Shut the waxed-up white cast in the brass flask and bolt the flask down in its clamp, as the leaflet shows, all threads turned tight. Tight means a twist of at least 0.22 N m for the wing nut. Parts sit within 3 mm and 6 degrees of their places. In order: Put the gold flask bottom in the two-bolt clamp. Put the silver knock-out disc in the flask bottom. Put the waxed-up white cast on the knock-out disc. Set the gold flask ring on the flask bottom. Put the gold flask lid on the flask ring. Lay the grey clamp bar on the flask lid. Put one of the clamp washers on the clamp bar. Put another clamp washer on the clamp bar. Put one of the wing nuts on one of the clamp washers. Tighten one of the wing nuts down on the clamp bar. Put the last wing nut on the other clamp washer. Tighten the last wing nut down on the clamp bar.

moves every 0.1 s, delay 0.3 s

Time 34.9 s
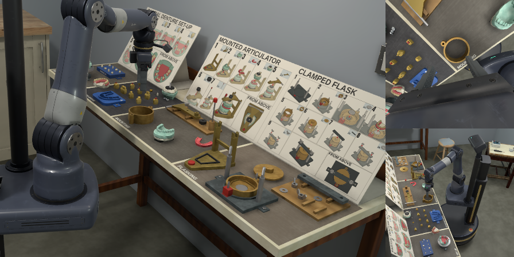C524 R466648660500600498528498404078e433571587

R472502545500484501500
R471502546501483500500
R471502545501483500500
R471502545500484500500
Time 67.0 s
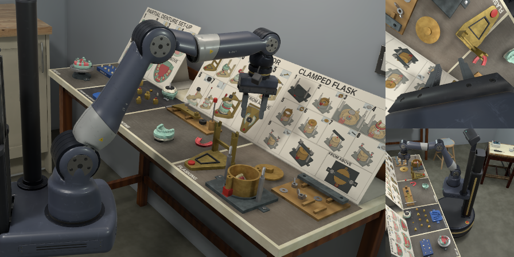C524 R562641587498600500400498494044e484580555

B511472500
B507485500
hold
hold
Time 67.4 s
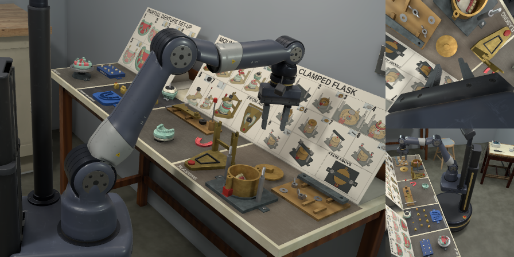C524 R574641569498600500400498494044e498580534

hold
hold
hold
hold
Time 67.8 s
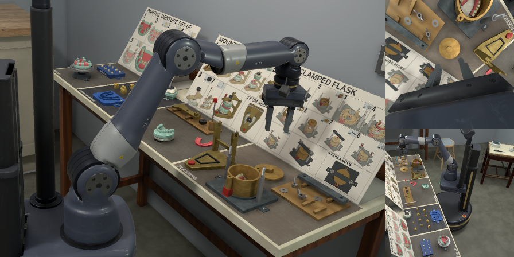C524 R575641569498600500400498494044e499580533

R499506499
R499514499
R499525500
R499534500
R499539500
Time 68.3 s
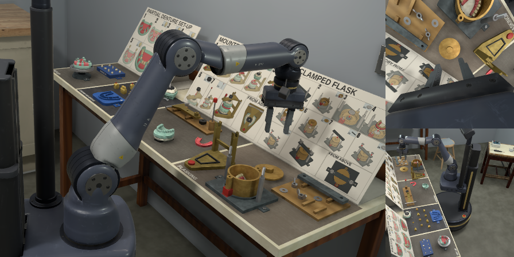C524 R575643568498600500400498494044e499580533

R500537500500499499500
R500529499
R499518499
R499508499
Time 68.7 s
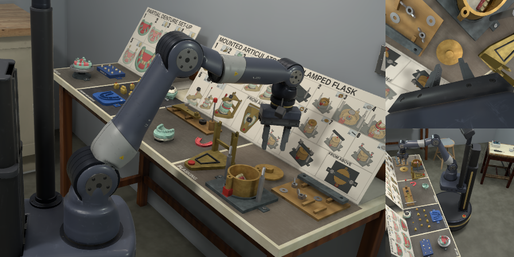C524 R575658569498600500400498494044e501581534

hold
hold
hold
hold
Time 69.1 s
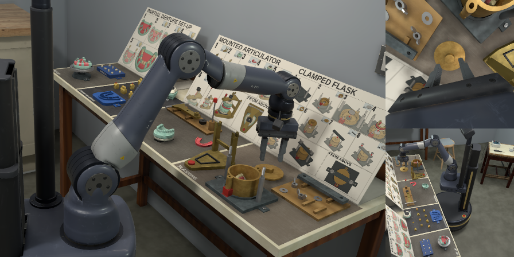C524 R575665569499600499400499493044e502582535

hold
hold
R500499499
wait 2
R499499499
hold
R499502498
R498505497
R498507497
R498507498
R499508498
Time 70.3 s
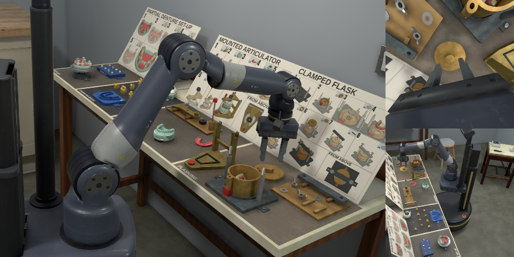C524 R575666568499600500400499493044e502582535

R499508499
R499508499
R499508499
R500507499
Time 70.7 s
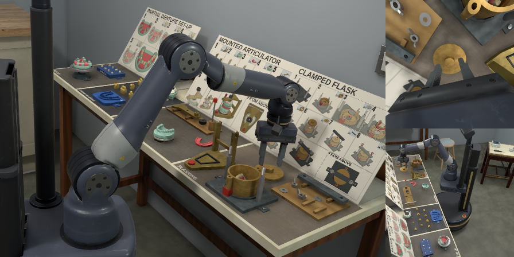C524 R575669568499600500400499493044e502583535

R500506499
hold
R499501500
R499499500500500500460
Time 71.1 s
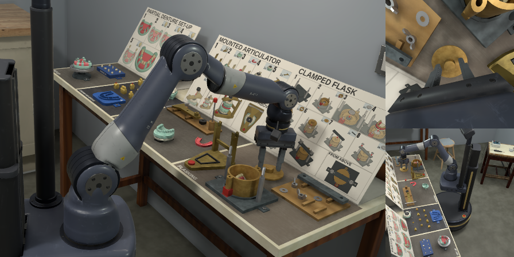C524 R575672567499600499400499493044e503583535

R499499499500500500460
R499499499500500500460
hold
hold
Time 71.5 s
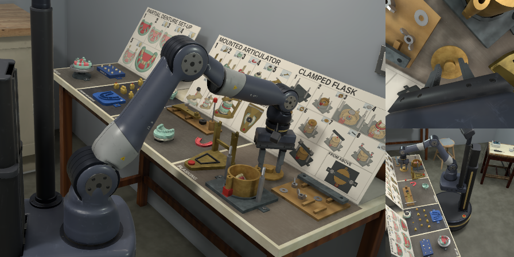C524 R575674568499600499400499493041e504584535

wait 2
R499497499
R499494499
R500491500
R500489500
R499489499
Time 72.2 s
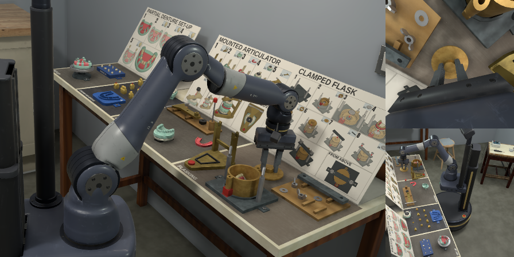C524 R575674567499600499400499493027e504584535

R499488499
R499488499
R499490499
R499491499
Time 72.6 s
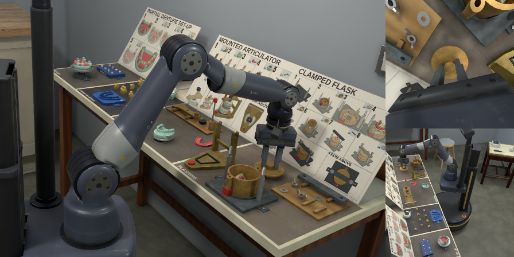C524 R575671567498600499400498493027e503583535

R500491499
hold
hold
hold
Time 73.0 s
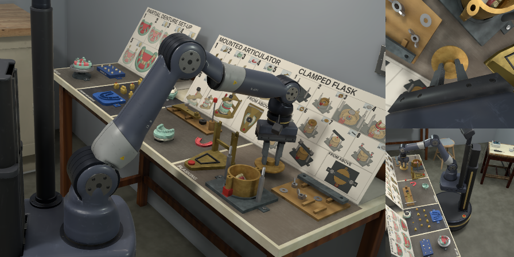C524 R575667567498600499400498493027e502582535

hold
R498490499
R497482498
R492472491
R485468482
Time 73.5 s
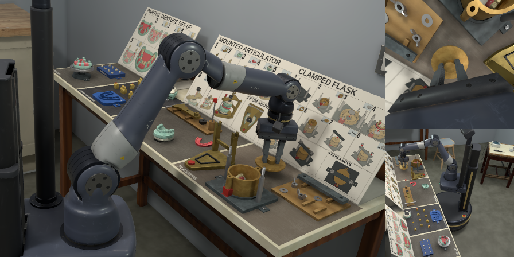C524 R575666567499600499400498493027e502582534

R476471472
R470479465
R467486461
R467492460
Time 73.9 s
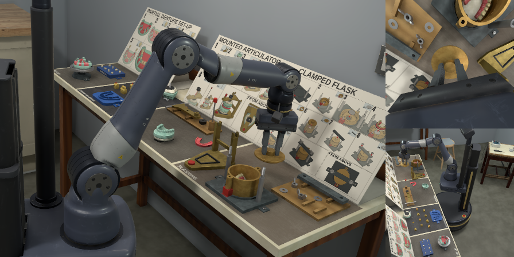C524 R572656564499600499400499493027e497578531

R469499463500501500500
R472505468
R482510480
R492511491
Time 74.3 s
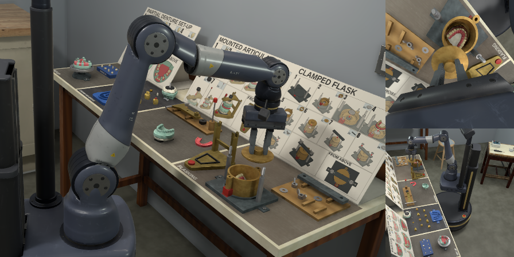C524 R559651547499600500400499493027e482570522

R498507497
hold
hold
hold
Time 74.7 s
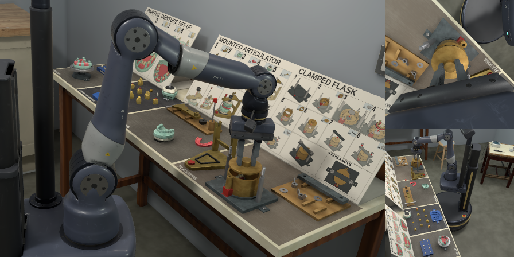C524 R551655538499600500400499494027e475568518

R500498499
R500499498500500501500
R500501498
R499503499
R499504500
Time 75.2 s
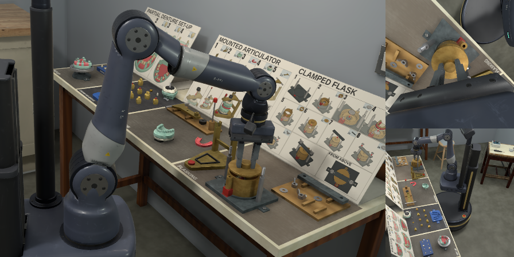C524 R551656537499600500400499494027e475568518

R499504500
hold
R499499499
hold
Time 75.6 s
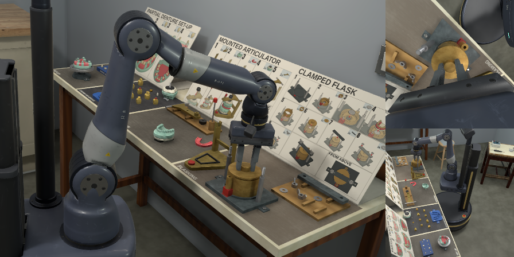C524 R551658537498600500400498494027e476568518

hold
R500500499500500500513
hold
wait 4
R499500500
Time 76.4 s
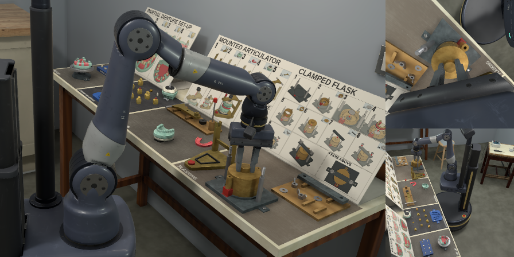C524 R551659537498600500400498494027e476568518

hold
R500496500
R500490500
R506484500500497500500
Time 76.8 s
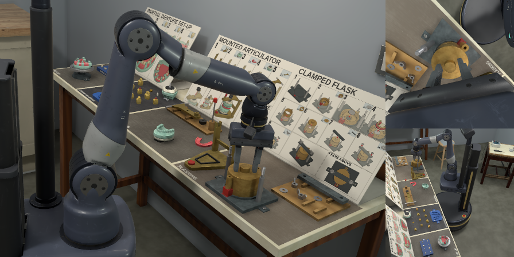C524 R551659537498600500400498494040e476568518

R517480500500491500500
R530483501500488500497
R541489503500488500500
R548498503500487500500
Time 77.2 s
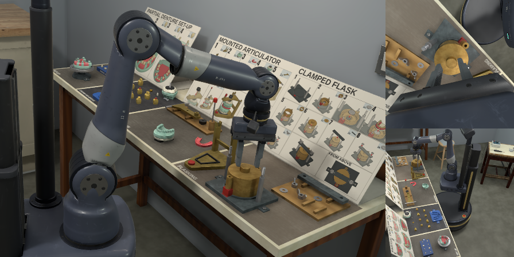C524 R555653537498600499401498488040e478569519

R549504503500487500500
R548506503501488500500
R548508503501488499500
R547509503500487499500
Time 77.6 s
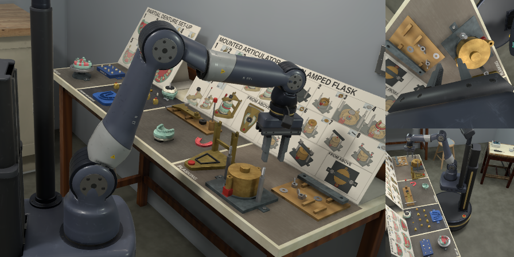C524 R575651540498600499405498469037e495576522

R547511503500487500500
R545513503500488500500
R540516503501488499500
R529516502501490499500
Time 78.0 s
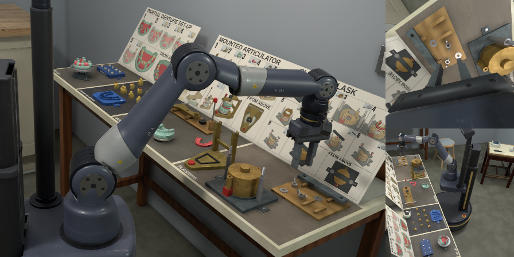C524 R596655542497600500413498451037e514590525

R515515500500495499500
R505510500
hold
R500500500
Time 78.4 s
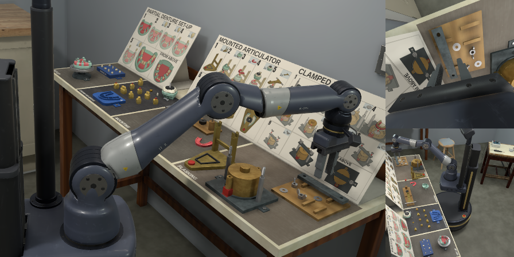C524 R608661544497600500420498440037e526602527

hold
hold
R500502500
R500505500
R499507500
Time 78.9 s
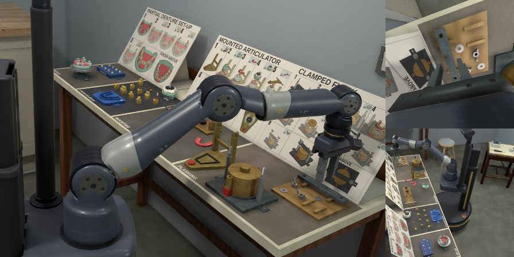C524 R609663544498600500420498440037e527604527

R499508500
R499508500
R500508500
R499508500
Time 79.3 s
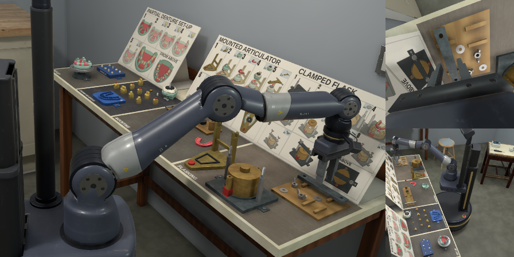C524 R609666544498600500420498440037e527605528

R499508499
R499507499
R499506499
R499503500
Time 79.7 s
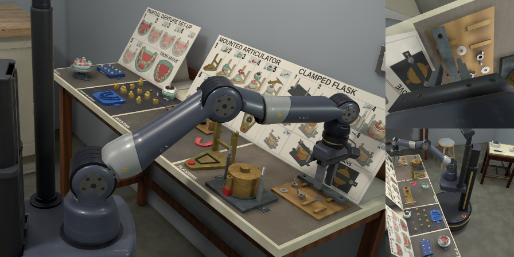C524 R609670545498600500420498440037e528605528

hold
R500499500500500499463
hold
hold
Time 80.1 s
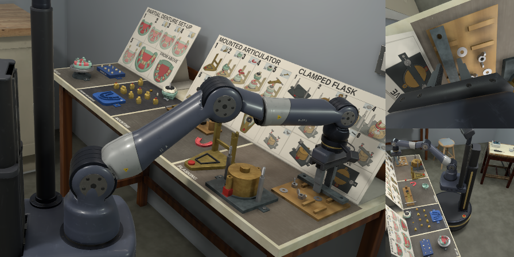C524 R609672544498600500420498440037e528605528

hold
hold
R499497499
R499494499
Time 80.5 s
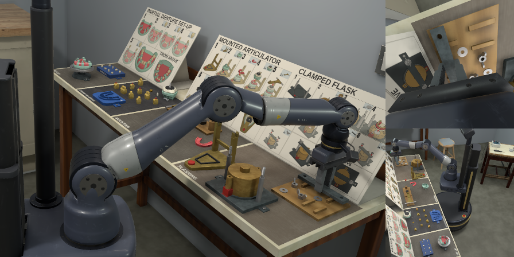C524 R609672545499600500420499440026e527605528

R499491499
R499490500
R499490500
R499490499
R499490499
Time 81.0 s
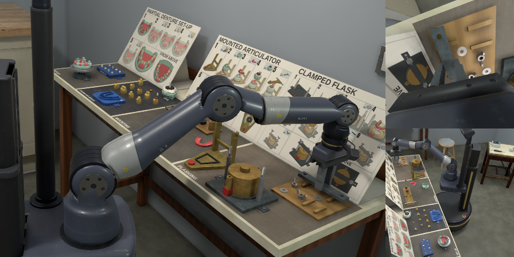C524 R609670544499600500420499440026e527604528

R499490499
R499491500
R499493500
R499495500
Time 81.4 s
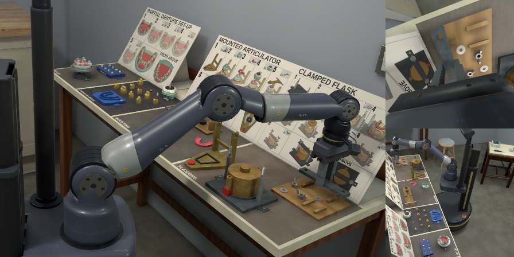C524 R609666544499600500420499440026e527604528

R499497499
hold
hold
R493494499
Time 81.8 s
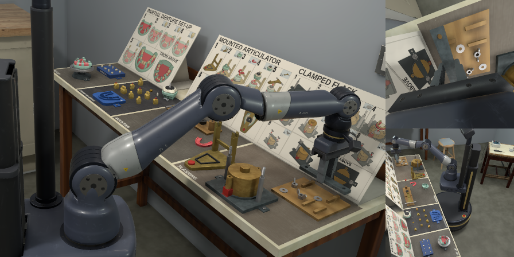C524 R609664545499600500420499440026e527604528

R485489498
R471484497
R459482497
R452479496
R448478495
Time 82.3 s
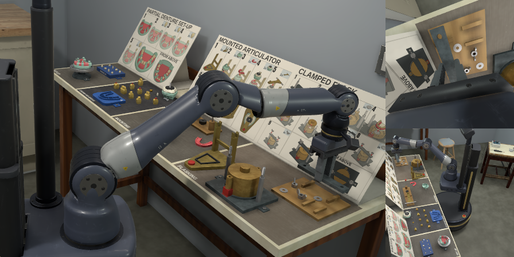C524 R607663544499600500420499440026e524600527

R448479495
R448479496
R448479496
R447479495
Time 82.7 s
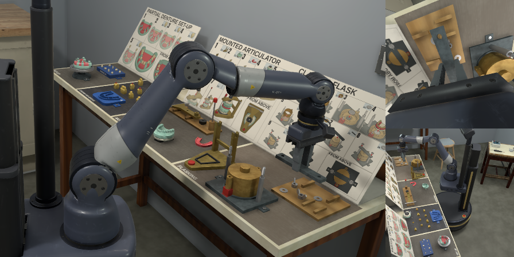C524 R587655541500600500420500440026e505582524

R450481495
R454485495
R471497497
R487507499
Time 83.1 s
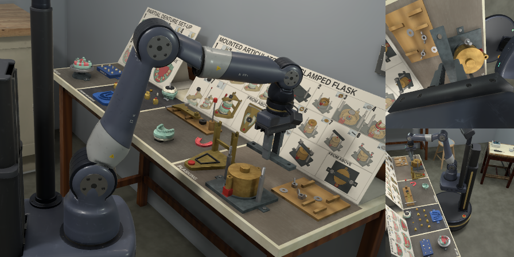C524 R565647539500600500420500440026e484571520

R497508500
hold
hold
hold
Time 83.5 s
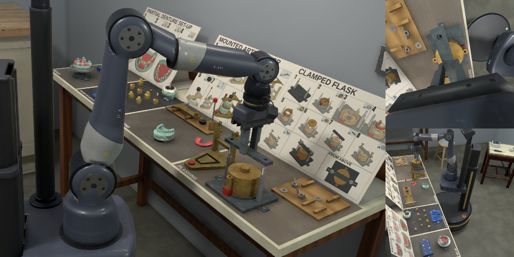C524 R551645537499600500420499440026e472567517

R500499499501501500500
R500500500501502500500
R500502500500502500500
R500504500
R500506499
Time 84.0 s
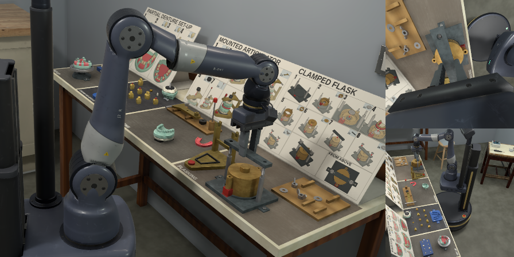C524 R551646537499600500420499440026e472567517

R500506499
R499507499
R499508499
R499508500
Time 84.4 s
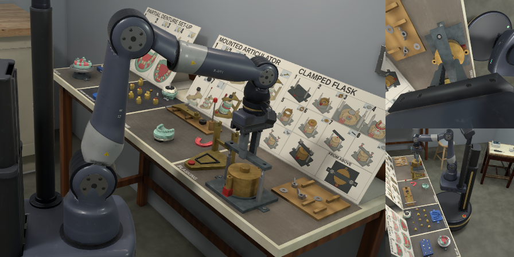C524 R551648537499600500419499442026e473568518

R499507500
R499506499
R500506499
hold
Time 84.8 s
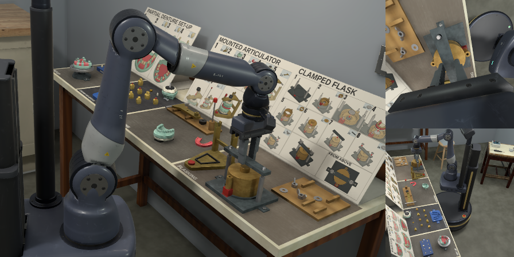C524 R551652537499600500419499442026e474568518

hold
R499502499501500501510
R499502499501500501509
hold
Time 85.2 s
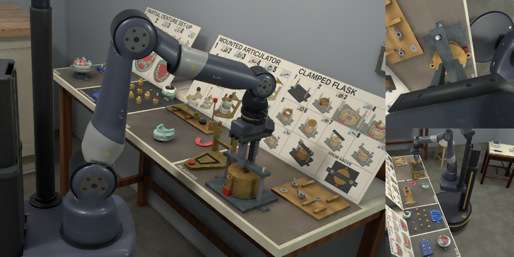C524 R551654537499600500419499442026e474568518

R500500500
R500499500
R500493500500499500500
R502487500500497500500
